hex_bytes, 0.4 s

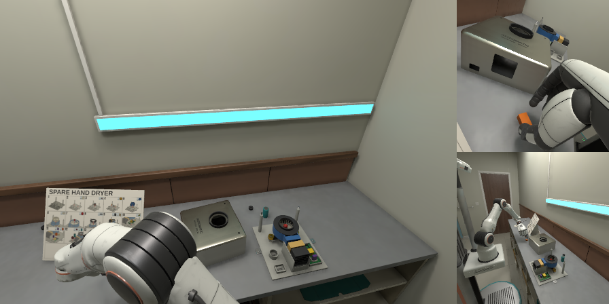R -259 721 432, 11 96 25, 97 -17 20, 22, tips 21 36 176, 21 97 178, 9 61 106, -14 57 93, -30 55 84. Base. Camera 776, 0 47 88, 100 0 0

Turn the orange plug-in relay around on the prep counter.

8137F67ED71686CB6FD71800800800800800800800800800800800800800800800800800800
